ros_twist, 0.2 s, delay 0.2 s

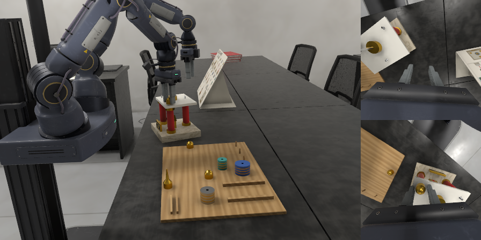R 395 94 165, 0 0 -100, -65 76 0, 33. L 482 300 222, 0 0 -100, 29 96 0, 42. Base. Camera 481 -1149 483, -4 95 -31, 100 2 -6

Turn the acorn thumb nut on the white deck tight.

right_twist: {linear: {x: 0.001, y: 0.003, z: -0.004}, angular: {x: -0.01, y: 0.00, z: 2.06}}
right_gripper: {position: 0.033}
left_twist: {linear: {x: 0.000, y: 0.000, z: 0.000}, angular: {x: 0.00, y: 0.00, z: 0.00}}
left_gripper: {position: 0.042}
cmd_vel: {linear: {x: 0.000, y: 0.000}, angular: {z: 0.00}}
